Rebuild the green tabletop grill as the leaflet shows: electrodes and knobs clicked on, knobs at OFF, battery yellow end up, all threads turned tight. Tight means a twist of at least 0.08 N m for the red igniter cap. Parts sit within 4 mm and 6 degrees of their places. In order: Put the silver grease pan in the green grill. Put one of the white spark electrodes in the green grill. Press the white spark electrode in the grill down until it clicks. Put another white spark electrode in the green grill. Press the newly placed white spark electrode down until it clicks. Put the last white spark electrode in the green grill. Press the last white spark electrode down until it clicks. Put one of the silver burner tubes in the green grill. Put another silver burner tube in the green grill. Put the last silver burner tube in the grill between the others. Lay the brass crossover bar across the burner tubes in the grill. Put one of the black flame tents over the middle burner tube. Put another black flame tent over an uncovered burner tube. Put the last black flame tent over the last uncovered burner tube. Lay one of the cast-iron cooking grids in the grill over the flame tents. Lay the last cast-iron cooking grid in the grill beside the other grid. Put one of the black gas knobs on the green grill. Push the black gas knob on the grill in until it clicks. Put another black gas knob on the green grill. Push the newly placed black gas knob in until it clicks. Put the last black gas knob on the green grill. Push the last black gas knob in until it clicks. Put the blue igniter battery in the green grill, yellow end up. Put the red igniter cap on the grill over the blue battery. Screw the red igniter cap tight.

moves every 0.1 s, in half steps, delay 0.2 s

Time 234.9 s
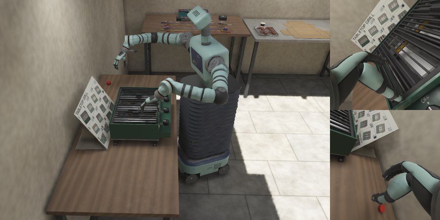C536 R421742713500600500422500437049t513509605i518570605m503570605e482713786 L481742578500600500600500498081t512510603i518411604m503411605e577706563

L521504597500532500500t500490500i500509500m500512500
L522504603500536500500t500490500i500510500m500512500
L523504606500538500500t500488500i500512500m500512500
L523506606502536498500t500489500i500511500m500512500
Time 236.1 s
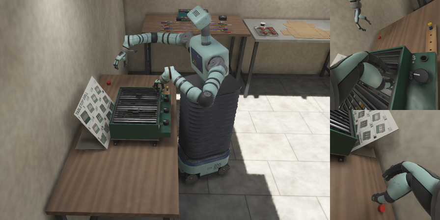C536 R421742713500600500422500437049t513509605i518570605m503570605e482713786 L494746637500600500574500433022t513477604i518445604m504441605e558716569

L523528599502534500500m500499501e439546554
L523534597502534500500e444548559
L523540596502534500500
L522542593502532500500
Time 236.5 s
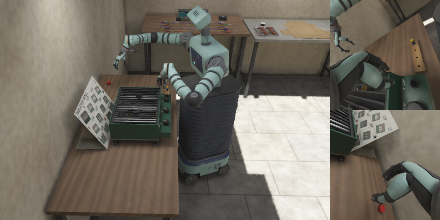C536 R421742713500600500422500437049t513509605i518570605m503570605e482713786 L499752663500600500551500414025t513479604i518442605m503441606e543724579

L520544593500532500500
L522544593500532500500
L522544593502532500500
L521542587502530500500e476542579
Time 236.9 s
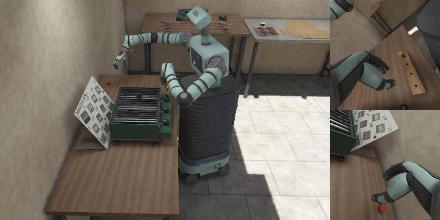C536 R421742713500600500422500437049t513509605i518570605m503570605e482713786 L503761684500600500528500404026t513480604i518442605m503441606e532733594

L521538581502528500500e483536576
L516530563502522500500e488524561
L511518541500516502500e495514542
L506508520e497510522
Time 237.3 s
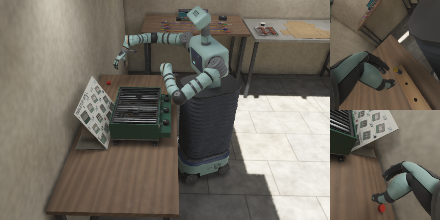C536 R421742713500600500422500437049t513509605i518570605m503570605e482713786 L507770701501600500508500400026t513480604i518442605m503441606e525741611

Le501504504
L502498498502500500500
hold
hold
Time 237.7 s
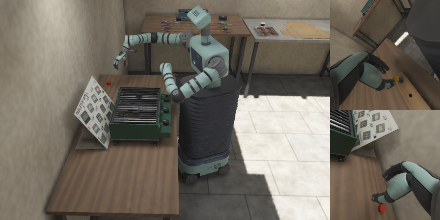C536 R421742713500600500422500437049t513509605i518570605m503570605e482713786 L508774709500600499498499400026t513480604i518442605m503441606e525743617

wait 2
L503496497
L501496494
hold
L502498498
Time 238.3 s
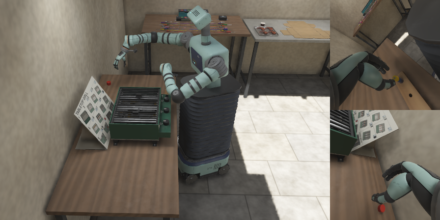C536 R421742713500600500422500437049t513509605i518570605m503570605e482713786 L508774709500600500498500400026t513480604i518442605m503441606e525743617

hold
hold
L504510501
L506522501
L506526499
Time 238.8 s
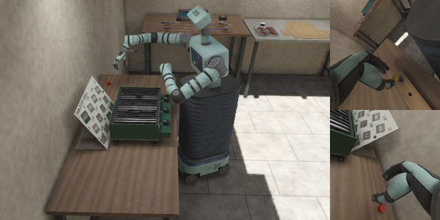C536 R421742713500600500422500437049t513509605i518570605m503570605e482713786 L508774709500600500498500400026t513480604i518442605m503441606e525743617

L504524499
L504514499
hold
hold
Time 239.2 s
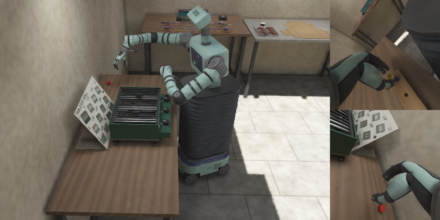C536 R421742713500600500422500437049t513509605i518570605m503570605e482713786 L509780709500600500498500400026t513480604i518442605m503441606e527746617

hold
Lt500495500i500505500m500506500
hold
Lt500495500i500505500m500506500
Lt500496500i500505500m500506500
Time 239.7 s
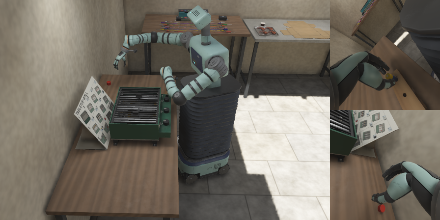C536 R421742713500600500422500437049t513509605i518570605m503570605e482713786 L509781709500600500498500400022t513478604i518444605m503444606e527747617

Lt500496500i500505500m500506500
Lt500496500i500505500m500506499
Lt500496500i500506500m500506499
Lt500501500i500506500m500501499
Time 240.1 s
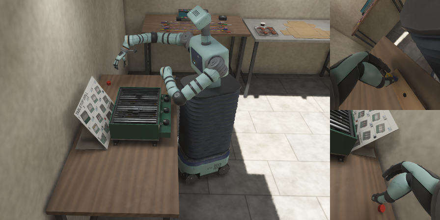C536 R421742713500600500422500437049t513509605i518570605m503570605e482713786 L509781709500600500498500400010t513473605i518450606m503451606e527747617

Lt500498500i500504500m500501500
Lt500492498i500503499m500503499
Lt501486496i499505497m500504498
Lt501488496
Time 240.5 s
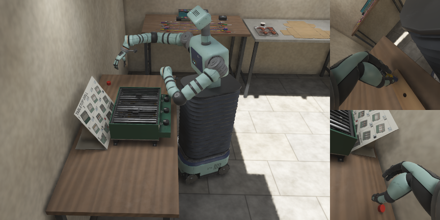C536 R421742713500600500422500437049t513509605i518570605m503570605e482713786 L509781709500600500498500400009t513474605i518454606m503452606e527747617

L502486498t500488496i499507497m501506497
L502464498t500489497m501506498
L502450490
L499448475
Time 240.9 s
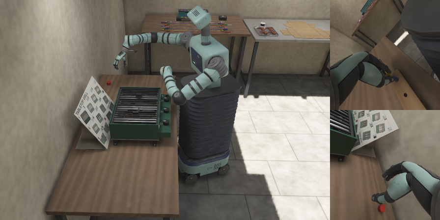C536 R421742713500600500422500437049t513509605i518570605m503570605e482713786 L509780709500600500498500400006t513471604i518453605m503452606e527746617

L501450451
L501452422
L499452405t500486496i500508497m500507497e524468421
L498450399t501485495i500509497e530466421
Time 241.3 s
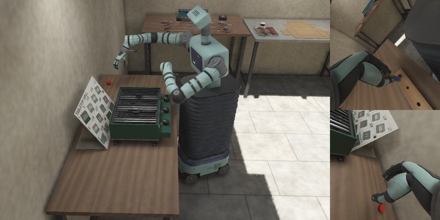C536 R421742713500600500422500437049t513509605i518570605m503570605e482713786 L509768701500600500498500400006t513472605i518454605m504453606e525739611

L498450399e536462422
L498452399e542458425
L499456403m501508496e546460431
L499462405e551466440
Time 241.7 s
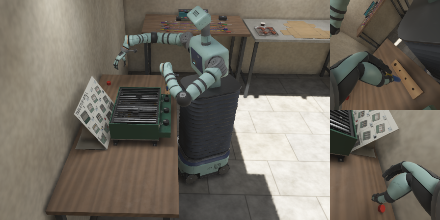C536 R421742713500600500422500437049t513509605i518570605m503570605e482713786 L508758680500600501498501400005t514471605i519455605m503452606e532732593

L498476418
L500496438
L501508461
Lt499490497i498505498m500507497
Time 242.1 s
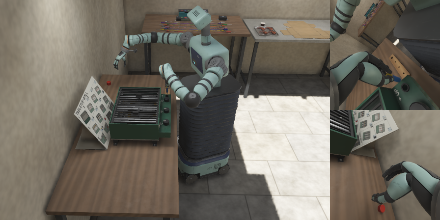C536 R421742713500600500422500437049t513509605i518570605m503570605e482713786 L507752661500600501498501400005t514471605i519455605m504452606e542725580

hold
L502498500498500500500
hold
L504500499500500502500
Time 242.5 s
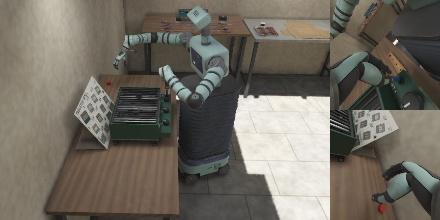C536 R421742713500600500422500437049t513509605i518570605m503570605e482713786 L507753658500600500498500400005t513471605i518454605m503453606e546725577

L504506499503500505500
L504514499503500505500
L504518501
L504520501
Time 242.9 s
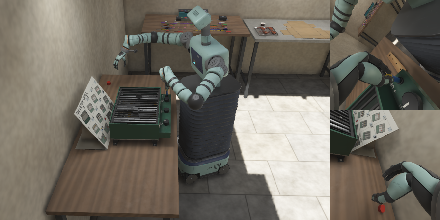C536 R421742713500600500422500437049t513509605i518570605m503570605e482713786 L507755657498600501498501400005t513471605i517454605m503453606e547725577

L502520500
L502520500
L502522500
L502520498
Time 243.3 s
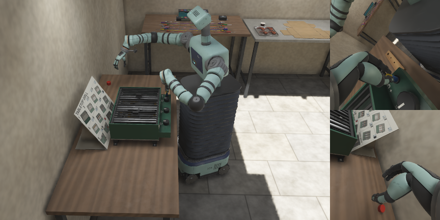C536 R421742713500600500422500437049t513509605i518570605m503570605e482713786 L507759658498600501498501400005t513471605i517454605m503453606e548729577

L502520498
L502514498
L502504500
hold
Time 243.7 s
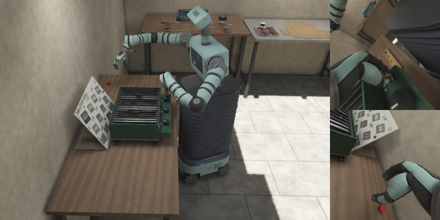C536 R421742713500600500422500437049t513509605i518570605m503570605e482713786 L507765657498600501498501400005t513471605i517454605m503453606e550732578

Lt500488496
Lm501507497
Rt500499500i500501500
Rt500495500i499506501m500492498
Rt500489500i497513500m501475483 Lt499488496
Rt500484499i496516499m501469468
